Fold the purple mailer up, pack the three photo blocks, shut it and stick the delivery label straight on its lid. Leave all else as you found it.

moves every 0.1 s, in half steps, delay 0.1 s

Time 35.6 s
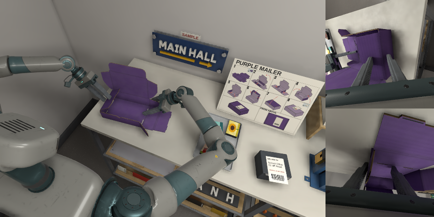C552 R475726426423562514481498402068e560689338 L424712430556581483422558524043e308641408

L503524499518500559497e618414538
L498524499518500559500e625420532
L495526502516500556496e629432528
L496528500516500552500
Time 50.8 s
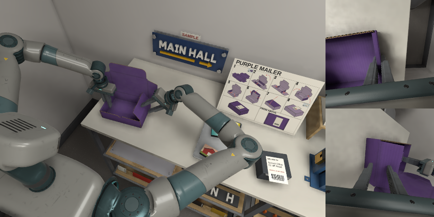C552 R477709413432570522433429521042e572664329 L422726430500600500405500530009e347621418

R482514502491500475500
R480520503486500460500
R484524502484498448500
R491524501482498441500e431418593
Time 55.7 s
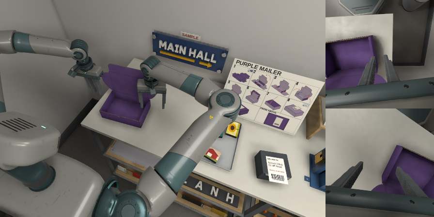C552 R490702410500600500400500498109e551631353 L411696430507600498405507530024e330609409

R637504468500422500500 L369440489494502487500e358534429
R640508467500422500500 L369440489496502490500e372536426
R641508465501422498500 L375444489497500492500e394536430
R641508465501422498500 L415460492497500497500
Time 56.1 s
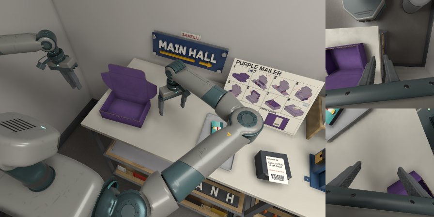C552 R515703404499600500413499451109e565636337 L388685428516599496406517530024e303615396

R641508465501422498500e545516423 L459482495
R640508467501422498500
R642510468501422498500
R640510467501426498500
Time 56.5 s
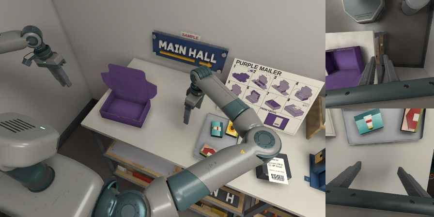C552 R540705398499600500446500416109e575639322 L380682428517598495406518530024e294618389

R636516466501434498500
R625536468501456498500e520522450
R610552473
R572544481
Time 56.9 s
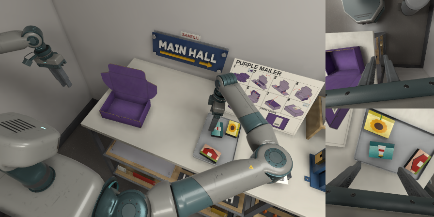C552 R564709392499600500480500402109e580644309 L380682427517598495406518530024e294618389

R534524490 L498500499
hold
R498498499
hold
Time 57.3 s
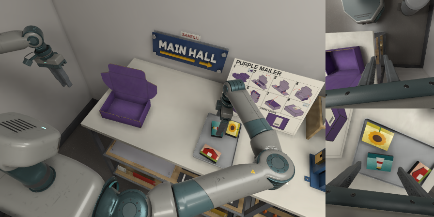C552 R571714391499600500481500402109e581646306 L380682428517598495406517530024e294618389

hold
hold
L501496498
hold
hold
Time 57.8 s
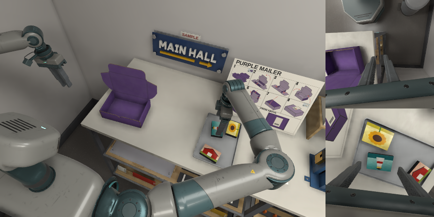C552 R571714391500600500481500402109e581646306 L380682428517598495406517530024e294618389

hold
R503522499
R505548498
R505562498
R503554499
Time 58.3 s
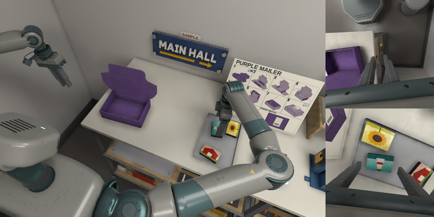C552 R572718391500600500481500402109e581648306 L380681427517598495406518530024e294618389

R501534498
hold
R499502497 L499498497
R499498497500500500460
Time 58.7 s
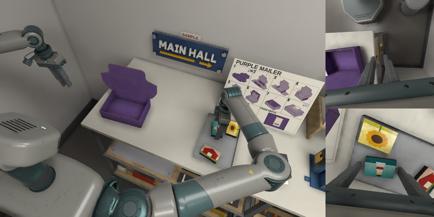C552 R572725391500600500481500402109e582651306 L380681428517598495406517530024e294618389

R501498498500500500460
R500498500500500500460
R498498499500500500490
R498498499500500500490
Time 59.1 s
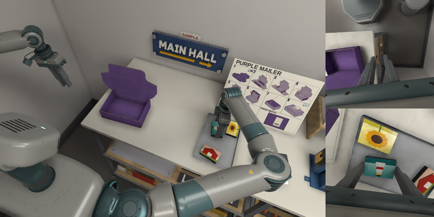C552 R572725391500600500481500402088e582651306 L380681428517598495406518530024e294618389

R499498497500500500490
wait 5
R499470497
R494440500e496470509
R462414502500502500500e494464515
R424410506e490460526
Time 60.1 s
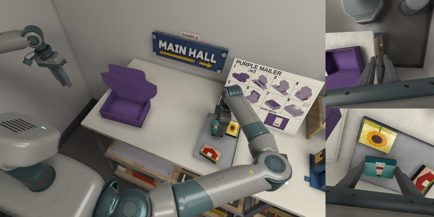C552 R572721391500600500481500402088e582649306 L380681428517598495406517530024e294618389

R385430508498504499500e485468537
R364458511e480478555
R352482510499504502500e478488560
R349492511e473490569
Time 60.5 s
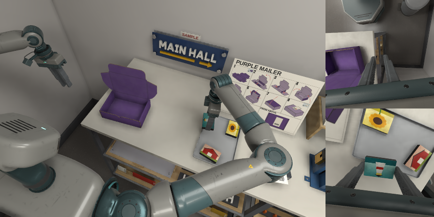C552 R555709393501600500479500402088e579643311 L380681427517598495406517530024e294618389

R349500511499504502500e465488578
R349500513
R348498515500504500500
R348496515
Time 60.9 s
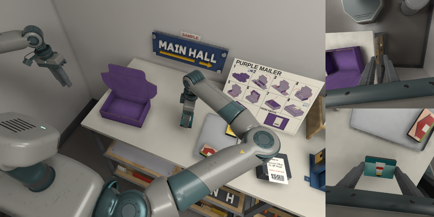C552 R527708395501600500477500403088e574640324 L380681428517598495406517530024e294617390

R350492516501504503500e434482596
R351486518501504503500
R352480525499504502500
R354478530499504502500
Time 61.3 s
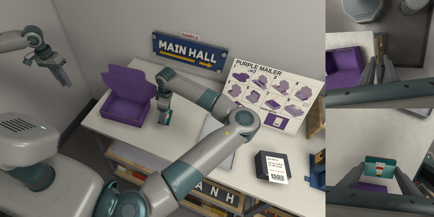C552 R500707399501600500474500403088e562637342 L380681428517598495406517530024e294618389

R355478535
R358478538502504501500e392478588 L501498498
R358478543502504501500
R359480545502504501500
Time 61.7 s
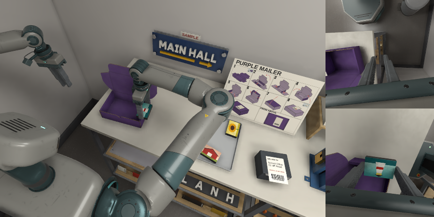C552 R473703406500600499472499404088e544634360 L380681428517598495406517530024e294618389

R360486550
R364494556502502501500e369500564
R375516565e372516557
R394534567e383526546
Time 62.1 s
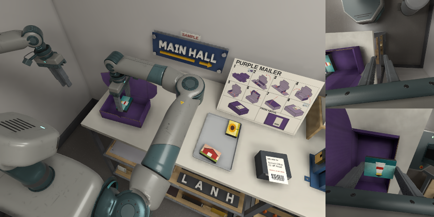C552 R447701415501600499470499405088e521632374 L380681428517598495406517530024e294617389

R433532549
R471516523
hold
hold
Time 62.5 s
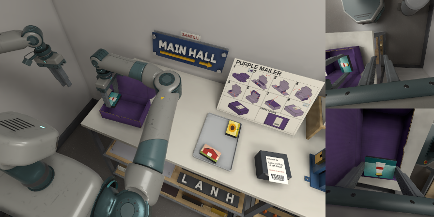C552 R433706425501600499470499405088e505635380 L379682428517598495406518530024e294617390

hold
hold
hold
hold
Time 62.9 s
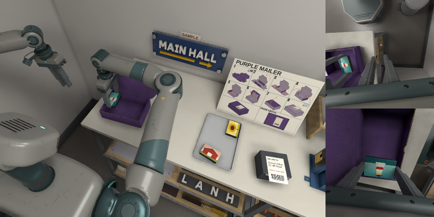C552 R433706425500600500470500405088e505635380 L380681428517598495406518530024e294617390

R503498497
R506498496
hold
hold
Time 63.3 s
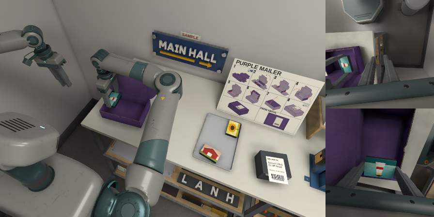C552 R433706425500600500470500405088e505635380 L380681428517598495406518530024e294617390

hold
R501526503
R502556507
R502580507
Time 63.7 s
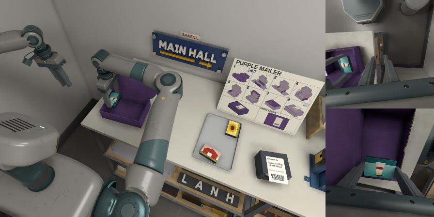C552 R433707425500600500470500405088e506636380 L380681428517598495406518530024e294617390

R501584503
R503570499e499540504
R501552496
R501526496
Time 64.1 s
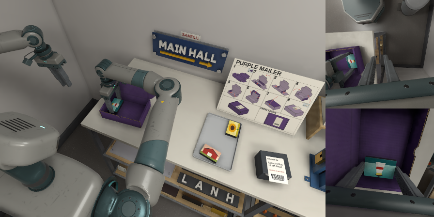C552 R434722426500600499470499405088e505645381 L380682428517598495406518530024e294618390

hold
hold
hold
hold
hold
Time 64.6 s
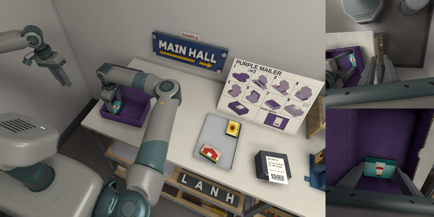C552 R434726426500600500470500405088e505647381 L380681428517598495406518530024e294618389

R503498497
hold
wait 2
R501498498500500500512
R501492498
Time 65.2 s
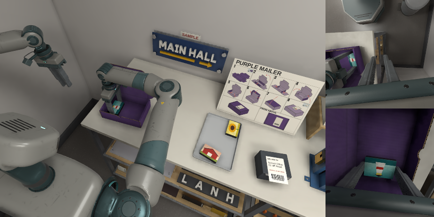C552 R434726426500600500470500405088e505647381 L380681428517598495406518530024e294618389

R501464496
R501432496
R501410496
R506408491500500500510
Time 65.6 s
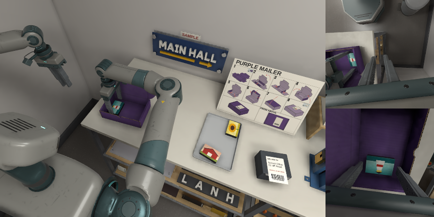C552 R434718426500600500470500405100e506644381 L380681428517598495406518530024e294618389

R537420465500502500500e540448481
R574438437500504500500
R614462425
R634484428499504502500
